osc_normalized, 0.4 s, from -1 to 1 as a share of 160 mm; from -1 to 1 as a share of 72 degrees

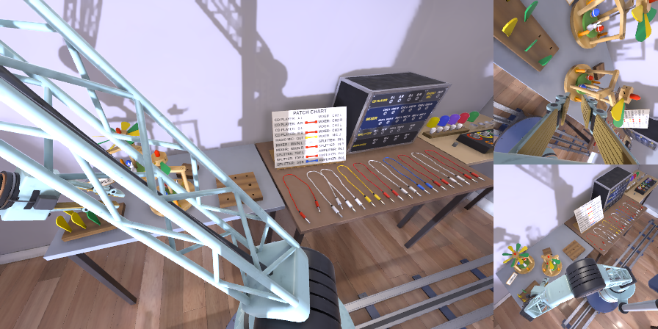R 671 91 200, 0 -67 -75, 0 -75 67, 30. Base. Camera 33 143 722, 48 -60 -64, -78 -62 0

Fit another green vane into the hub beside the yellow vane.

[0.299, 0.096, -0.175, 0.343, -0.095, -0.292, 0.66, 0.000, 0.000, 0.000]
